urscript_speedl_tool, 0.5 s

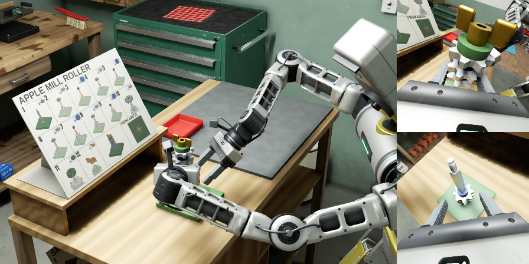R 7 907 1385, -69 69 -22, -31 -1 95, 75. L -43 815 1276, 14 31 94, 99 0 -15, 57. Base. Camera 1008, 0 49 87, 100 1 0

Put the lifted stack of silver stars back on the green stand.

speedl(in_tool([0.026, 0.048, -0.142, 0.33, -0.48, -0.45]), a=5) # right
rq_move(92) # right
speedl(in_tool([0.050, 0.000, 0.172, 0.00, 0.00, 0.00]), a=5) # left
rq_move(157) # left
set_base([0.000, 0.000, 0.000])
